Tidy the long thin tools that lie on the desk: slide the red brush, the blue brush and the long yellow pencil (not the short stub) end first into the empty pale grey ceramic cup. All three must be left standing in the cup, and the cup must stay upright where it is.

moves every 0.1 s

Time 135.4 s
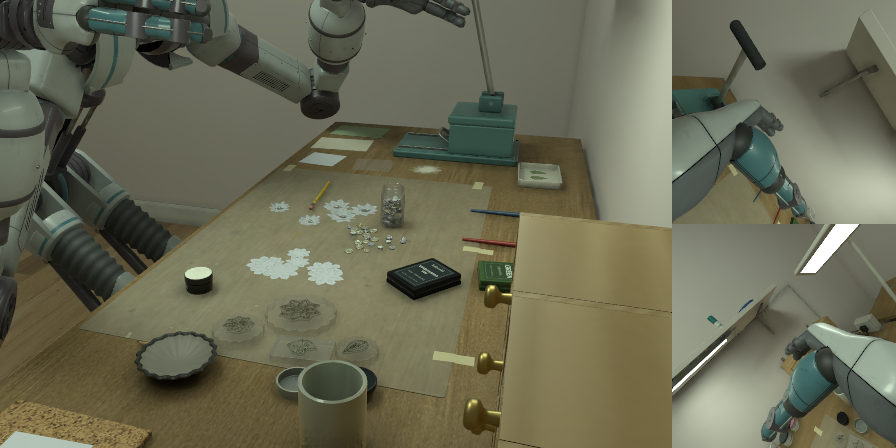C524 R461517417597514518520490403119t521486652i530630654m506630655e362621443 L547524579537519409412475459119t521513652i530370654m506370654e486592693

hold
Ri499500500m500498500
Ri497500500m500476498
Ri494500500m501446482
Ri493500499m502433454
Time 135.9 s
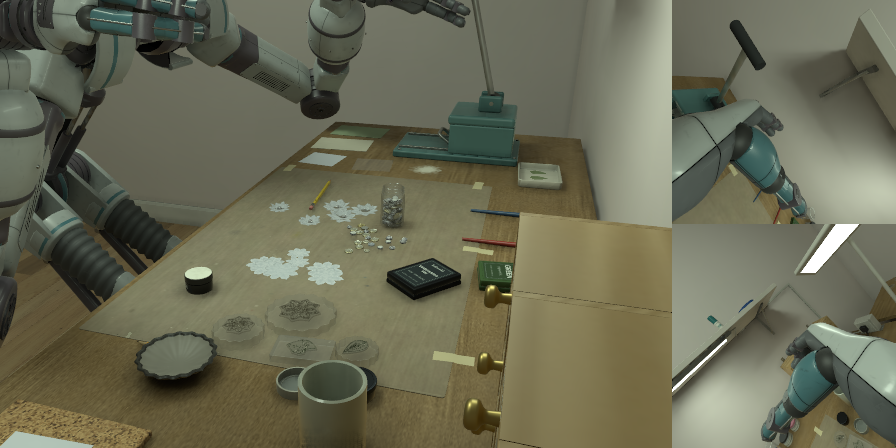C524 R461517417597514518520490403103t521486652i526629653m506590645e362621443 L547524579537519409412475459119t521513652i530370654m506370654e486592693

Rm502451448
Rm502478462
hold
Rm501498492
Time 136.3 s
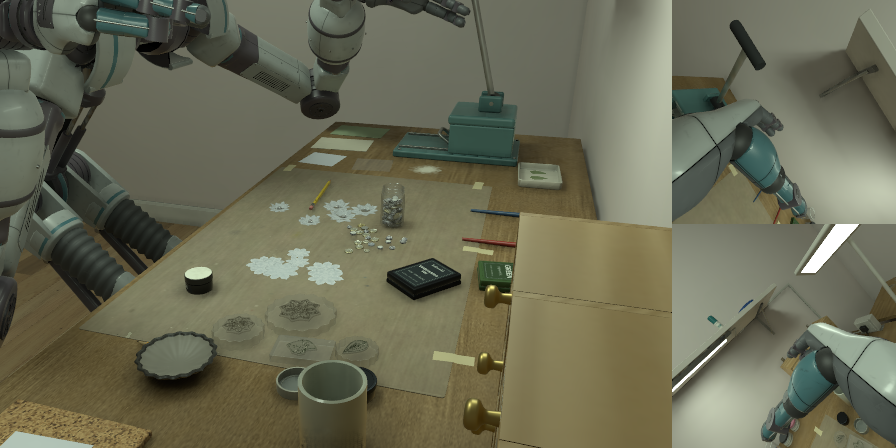C524 R461517417597514518520490403083t521486652i522625654m508554598e362621443 L547524579537519409412475459119t521513652i530370654m506370654e486592693

Ri499499500m500500494
R504500502497500500500t500503501i499496500
R511501504493500501500t500507501i500493500
R519502507488499501500t500510501i500493499
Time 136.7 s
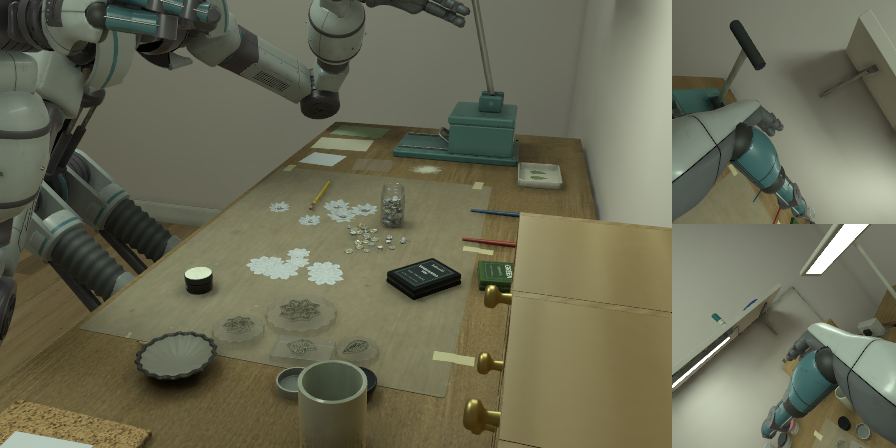C524 R463517418597516518520486403077t522489653i521619656m508555593e362621443 L547524579537519409412475459119t521513652i530370654m506370654e486592693

R526503510484499501500t500511501i500493499
R530504512481498502500t500510500i500493499
R531504513480498502500t500510500i500492500
R531505514480498502500t500511500i500490496
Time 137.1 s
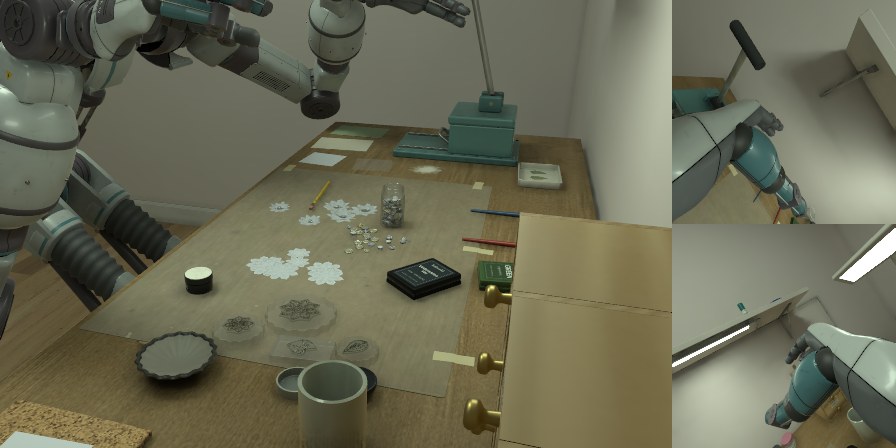C524 R476519423596524515524459412057t522504653i522608655m508555593e362620442 L547524579537519409412475459119t521513652i530370654m506370654e486592693

R531505514481497503500t500510499i501489491
R531505515481497504500t500510493i502490485
R531505515481497504500t501511487i502491485
R531506516481496504500t502510483i502491490
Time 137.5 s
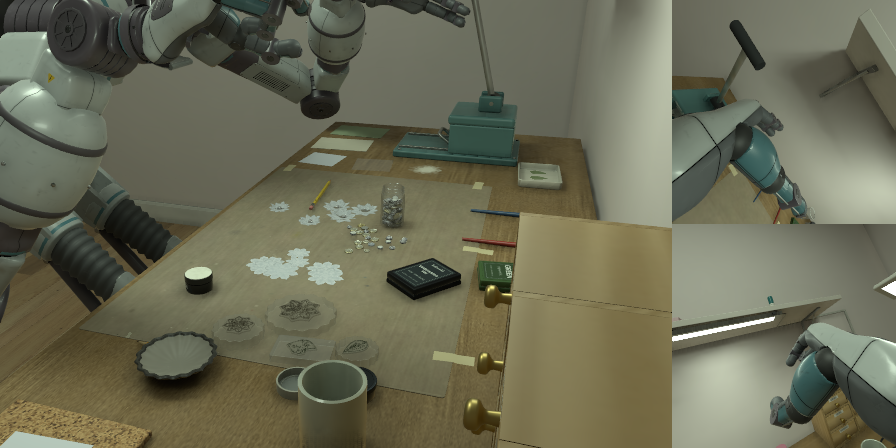C524 R489522429594533511530438428035t523519644i524593638m508555593e362616438 L547524579537519409412475459119t521513652i530370654m506370654e486592693

R532506516482496504500i502491495
R531506516482496504500t501506492i501490499
R531506517482495505500t501507496i501494499
R531507517482495506500t500510498i500495500
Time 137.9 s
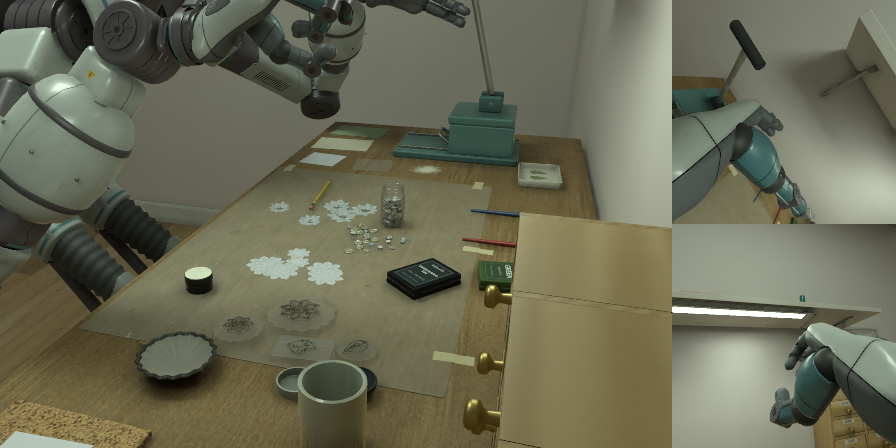C524 R502525436591542506539424448021t524527634i526583635m508555593e363608430 L547524579537519409412475459119t521513652i530370654m506370654e486592693

R531507517482495507500t500508499i501496500
R532508519482495507500t500507500
R532507519482494507500t500499500i500499500
R532508520483494508500t501502499i501494498m500500498
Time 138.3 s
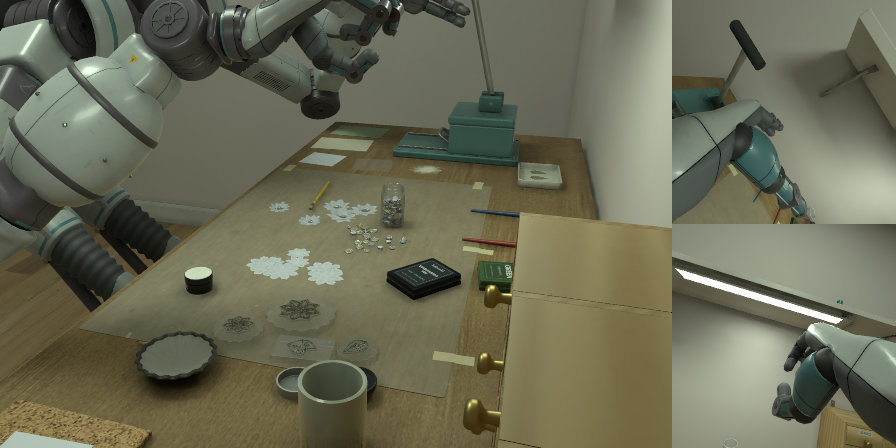C524 R515529443585552500550418473013t524533633i526580635m508555593e367594420 L547524579537519409412475459119t521513652i530370654m506370654e486592693

R531508520483494508500t500498500i500499500m500499500
R531509521484494509500t500503500m500500501
R531510521484494509500t500502500i500499500m500500501
R532510522484493510500t501509497i501492497m500500497
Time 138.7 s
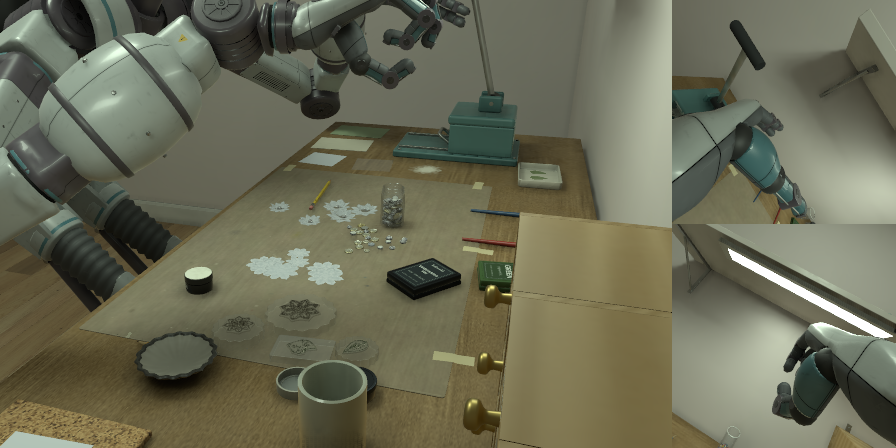C524 R526533450579561494560420493011t524535633i527578635m508554593e377580412 L547524579537519409412475459119t521513652i530370654m506370654e486592693

R532511523484493510500t500501500i500501500m501500500
R531511523485493510500t500501500i500502500m500500501
R531512525485493511500t499498502i499505502
R532513525486492512500
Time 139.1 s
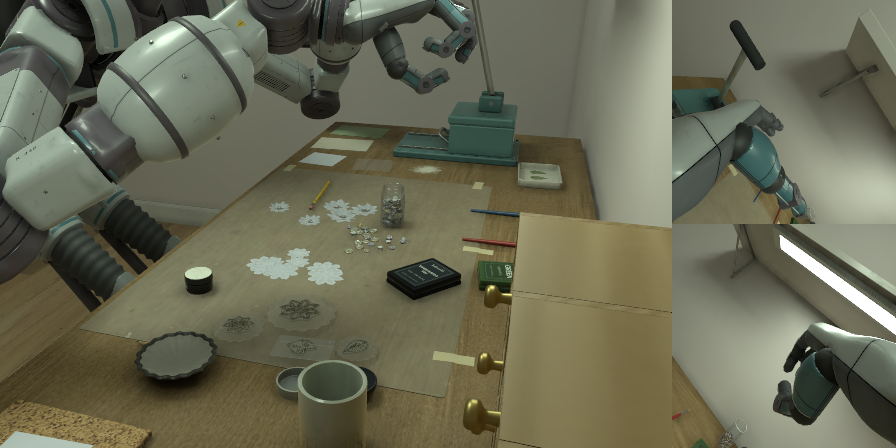C524 R540540460569570484572434519008t524538633i526578635m509554593e394573411 L547524579537519409412475459119t521513652i530370654m506370654e486592693

R532514527486492512500
R531515527487491512500i500501500
R531516528487491512500
R531517529488490512500
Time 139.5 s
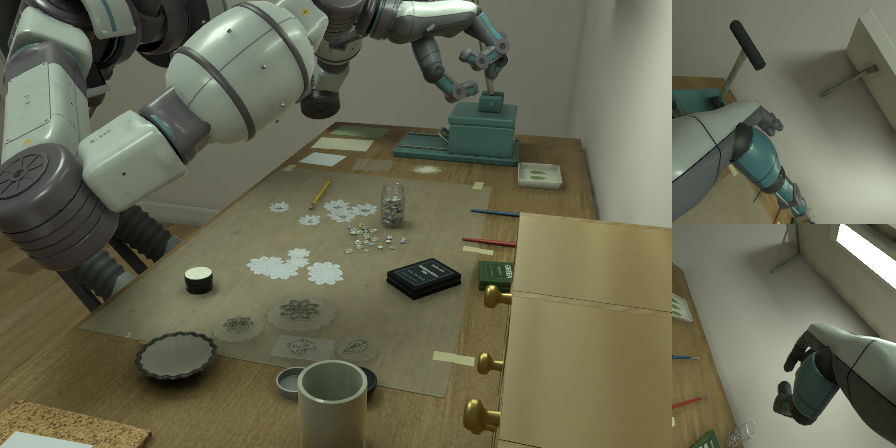C524 R553547471559578478578452540009t524537634i526579635m508554593e415569415 L547524579537519409412475459119t521513652i530370654m506370654e486592693

R531519530488490512500
R531520531489489512500
R531522532490488513500
R531524533491487512500
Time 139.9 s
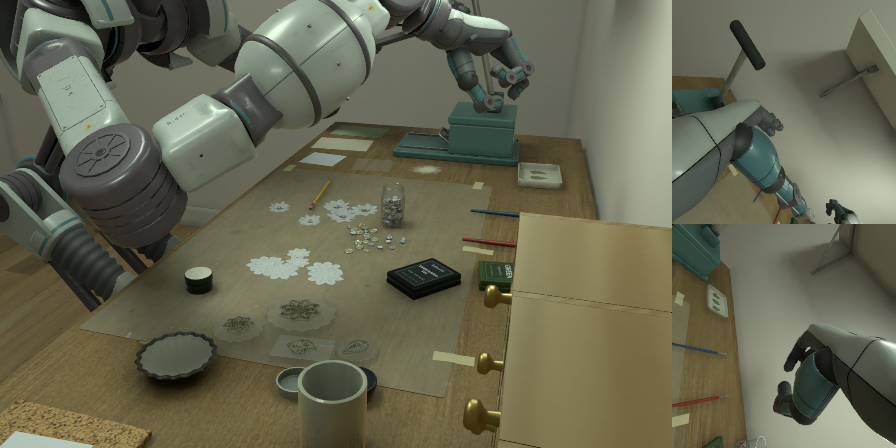C524 R565556484548584474577475559009t524537634i526579635m508554593e434566423 L547524579537519409412475459119t521513652i530370654m506370654e486592693

R530526534492487512500
R529529535494486511500
R528531536496484510500
R526534536499483509500
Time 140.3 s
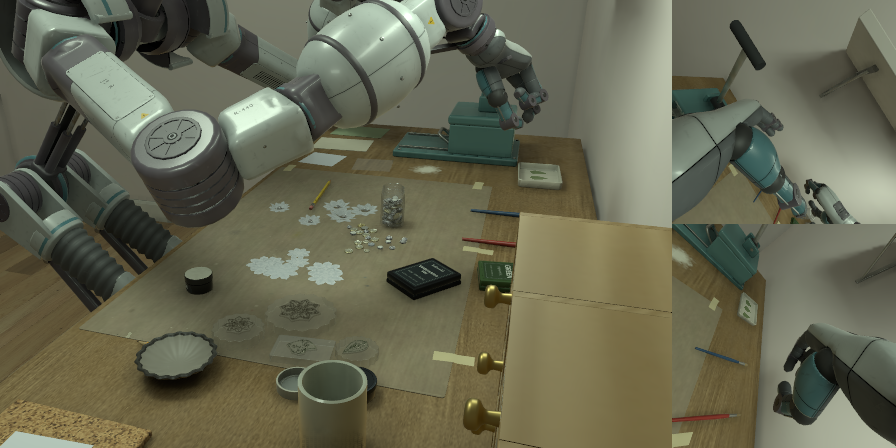C524 R577569498540589476565491576009t524537634i526579635m508554593e451564434 L547524579537519409412475459119t521513652i530370654m506370654e486592693

R524536536501483507500
R521538535503482505500e521511525
R517540533505482504500
R513540528506484502500
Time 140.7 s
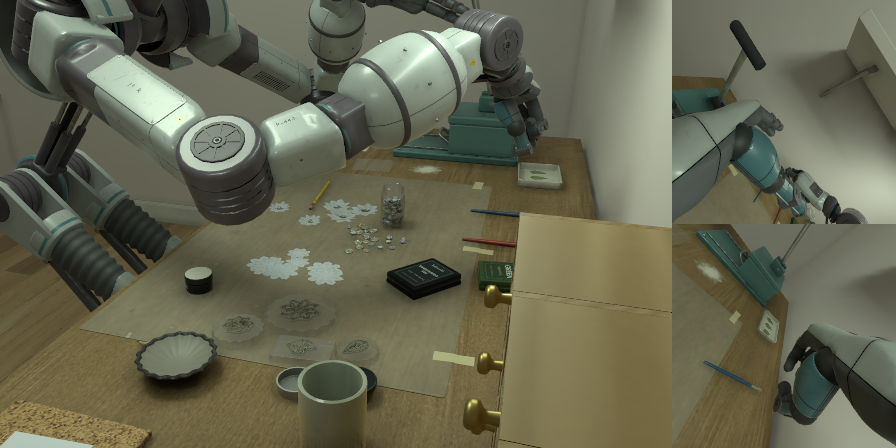C524 R585585513537592490544492589009t524537634i526579635m508554593e461568445 L547524579537519409412475459119t521513652i530370654m506370654e486592693

R509538522507487501500
R505531514504491500500
R502524508502494500500
R501515504500496500500
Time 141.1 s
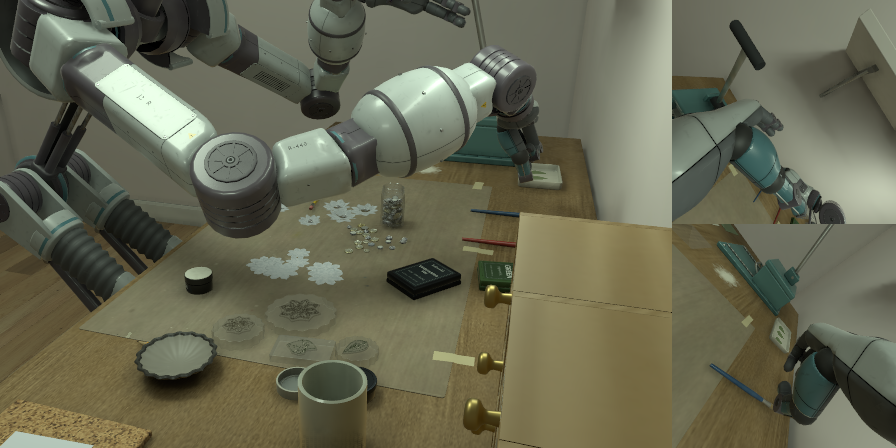C524 R587597519537593500533487594009t524537634i526579635m508554593e463576451 L547524579537519409412475459119t521513652i530370654m506370654e486592693

R500507501
hold
hold
R500500500500500501500
R503503498500501507500
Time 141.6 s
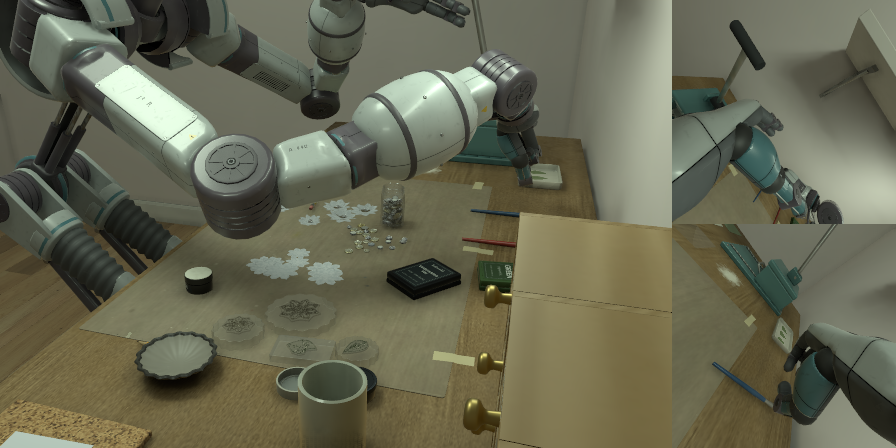C524 R587598519537593500532488594009t524537634i526579635m508554593e463577452 L547524579537519409412475459119t521513652i530370654m506370654e486592693

R507507495500501513500
R509514492500502517500
R510522490500502518500
R509530490501502518500
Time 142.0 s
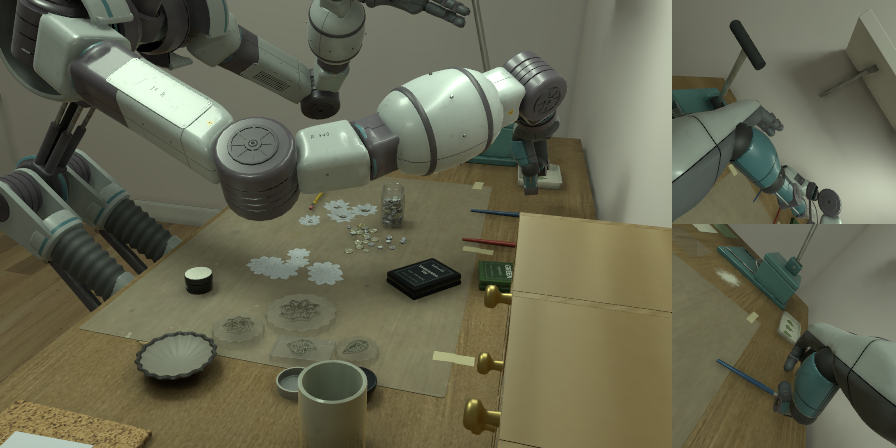C524 R589603517519598499536494593009t524537634i526579635m508554593e471572460 L547524579537519409412475459119t521513652i530370654m506370654e486592693

R507534493500501516500
R504528496500501510500e513495518
R502515499
R500507499
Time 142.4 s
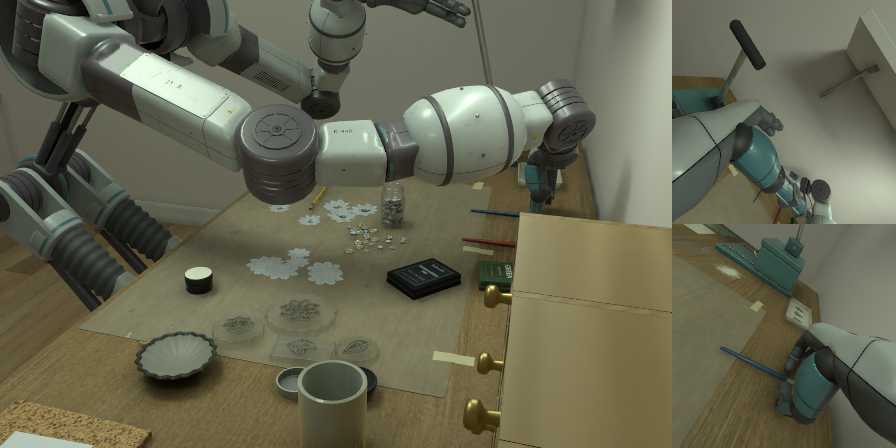C524 R591615514500600501538500593009t524537634i526579635m508554593e476570467 L548524579537519409412475459119t521513652i530370654m506370654e486592693

R499505501499500500500
hold
hold
hold
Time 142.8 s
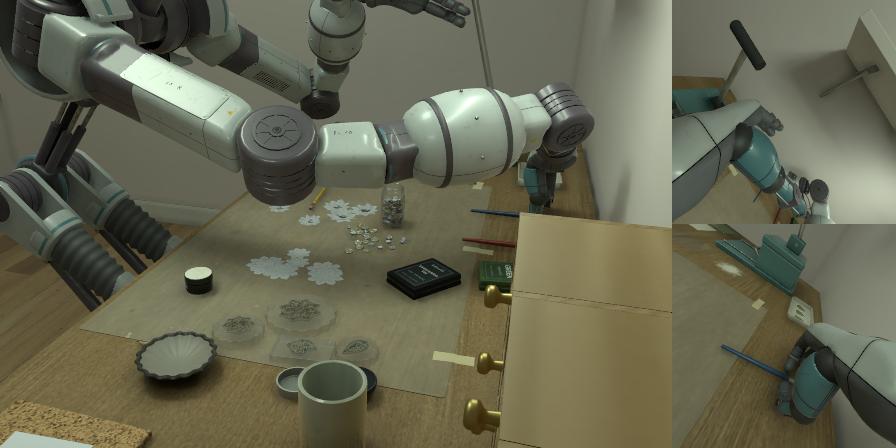C524 R591616514500600500538500593009t524537634i526579635m508554593e476570468 L547524579537519409412475459119t521513652i530370654m506370654e485592693

hold
R500501500
R500504500
R500505500
R500505500
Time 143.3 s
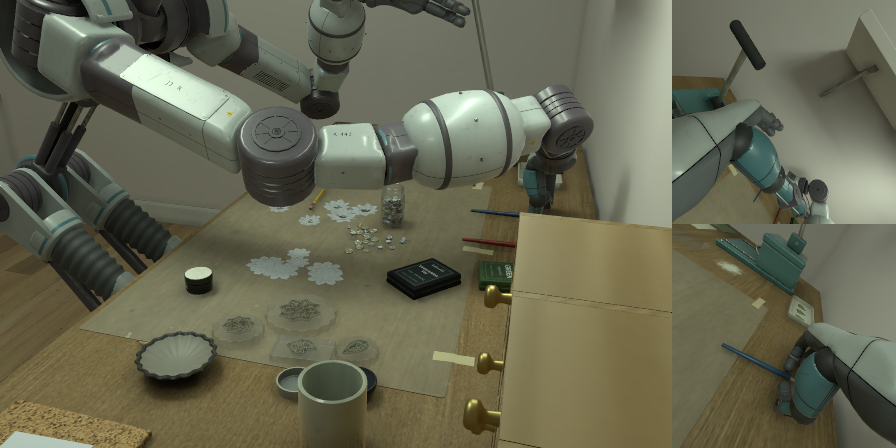C524 R591617514500600500538500593009t524537634i526579635m508554593e476571468 L547524579537519409412475459119t521513652i530370654m506370654e485592693

R500500500
hold
hold
hold
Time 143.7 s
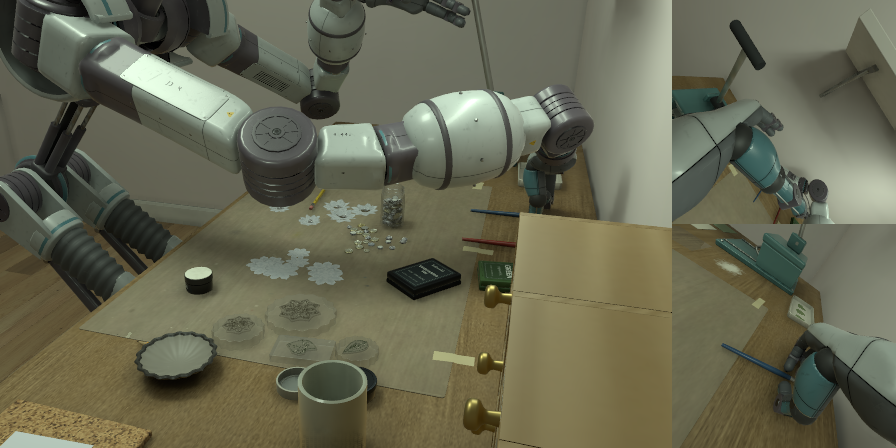C524 R591617514500600500538500593009t524537633i526579635m508554593e476571468 L547524579537519409412475459119t521513652i530370654m506370654e485592693

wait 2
Rt500502500i500498501
Rt500505500i500496501
Rt500505500i500495501
Rt500504500i500495500
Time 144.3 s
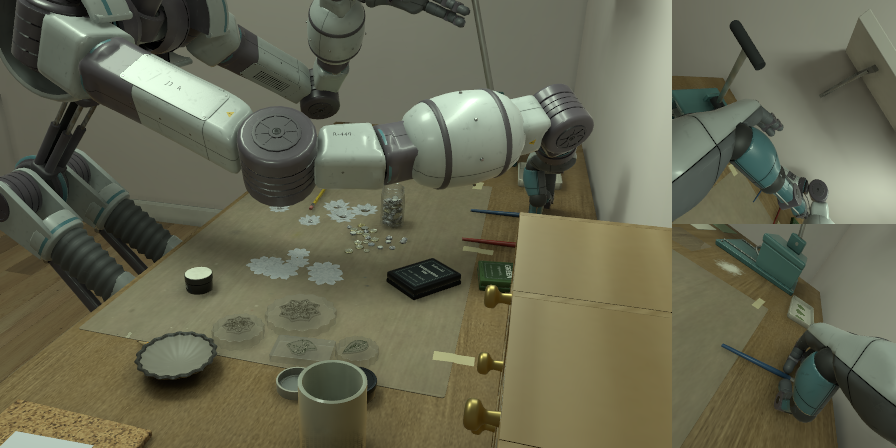C524 R591617514500600500538500593002t524542633i527575636m508554593e476571468 L547524579537519409412475459119t521513652i530370654m506370654e485592693

Rt500503500i501495500
Rt500503500i501495500
Rt500503500i501495500
Rt500504500i500495500
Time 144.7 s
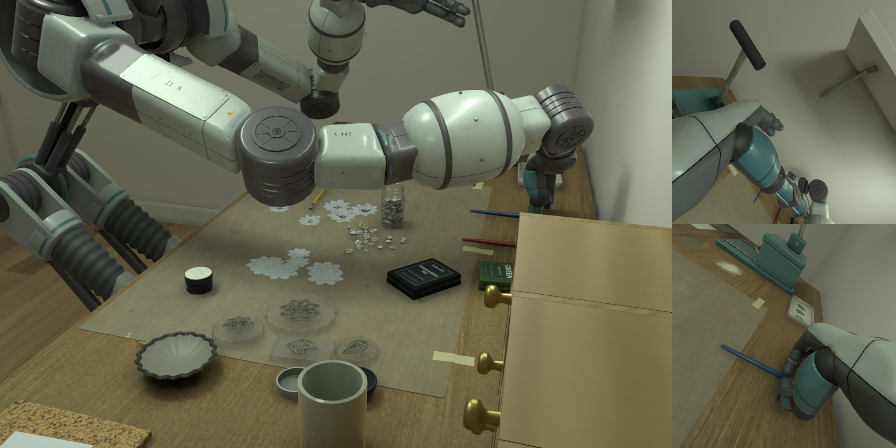C524 R591617514500600500538500593000t524545634i528569636m508554593e476571468 L547524579537519409412475459119t521513652i530370654m506370654e485592693

Rt500500499i500500499
Rt500502498i500498498m500500498
Rt501502498m500499496
Rt501503498i501497499
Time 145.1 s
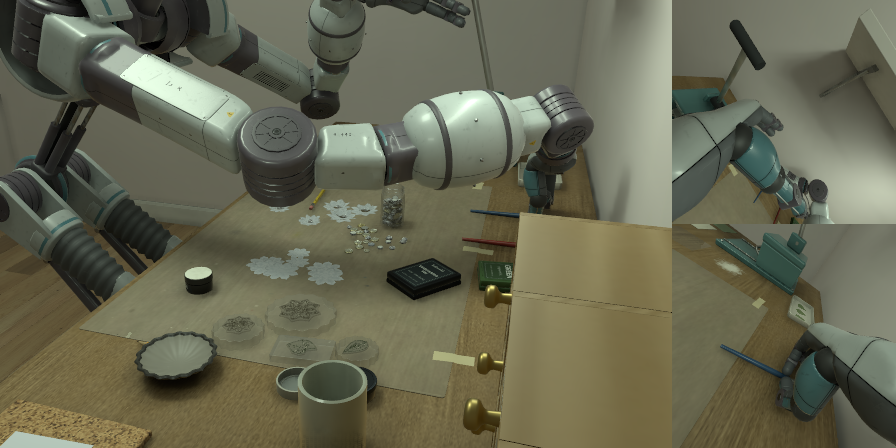C524 R591617514500600500538500593000t524545633i527569635m509554590e476571468 L547524579537519409412475459119t521513652i530370654m506370654e485592693

Rm500500496
Rm500500496
Rm500500496
R500500500t500502500i500497499m500500496
